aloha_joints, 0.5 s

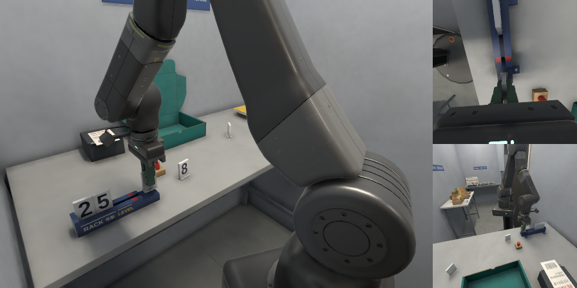R joints -40 43 96 0 41 -75, 453 242 65, 0 0 -100, 91 42 0, 7. Torso joints 489. Camera -111 239 448, 85 -28 -45, -29 -96 4
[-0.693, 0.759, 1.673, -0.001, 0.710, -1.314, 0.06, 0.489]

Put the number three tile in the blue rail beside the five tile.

[-0.736, 0.786, 1.668, -0.001, 0.689, -1.271, 0.01, 0.489]
